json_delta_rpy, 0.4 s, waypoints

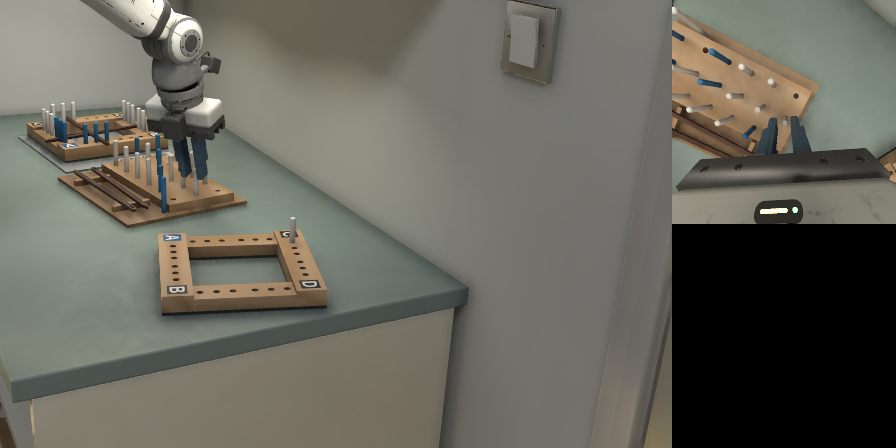R 675 272 867, 21 15 -97, 60 -80 1, 18. Base. Camera 107 -962 1303, 53 77 -36, 83 -55 5

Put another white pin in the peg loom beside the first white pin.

{"arm": {"position": {"x": -0.8, "y": -0.4, "z": -5.3}}, "base": {"forward": 0.1, "left": 0.0, "turn_left": 0.0}}
